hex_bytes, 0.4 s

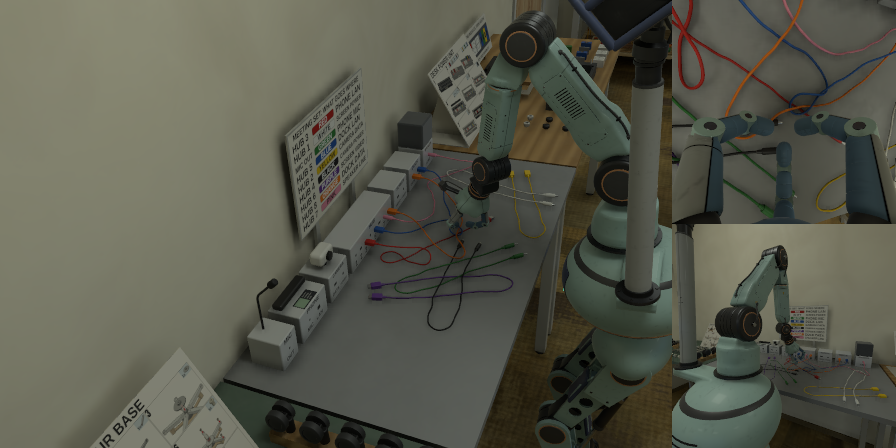R 252 1102 1624, -24 89 39, 80 -5 60, 25, tips 0 -21 133, 18 11 133, -18 10 133. Base. Camera 1977, -5 55 83, 100 9 0

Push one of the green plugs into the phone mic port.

5868BB7205CA734BD5D14800800800800800800800800800800800800
